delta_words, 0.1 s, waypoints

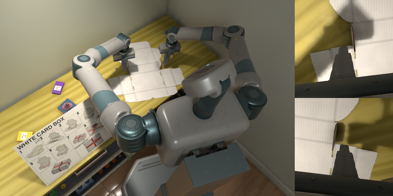R 229 1297 1028, -5 100 -2, 97 5 24, 0. L -37 1297 957, 5 100 1, 96 -5 26, 0. Base. Camera 1367, 7 86 50, 100 -8 0

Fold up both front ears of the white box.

R right 36 down 2 near 57 tipaway 0 L left 3 down 2 near 67 tipaway 0 B500500500
